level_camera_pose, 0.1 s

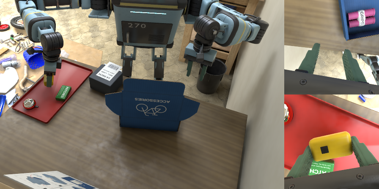R -382 841 856, -24 97 -5, -19 0 98, 70. L 252 703 766, -1 99 -14, -88 5 47, 44. Base. Camera 906, 4 73 68, 100 -5 0
R405710464476597495481500598070 L563676441499599486412505547044 B500500500

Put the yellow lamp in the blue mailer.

R410699462476597493474500596062
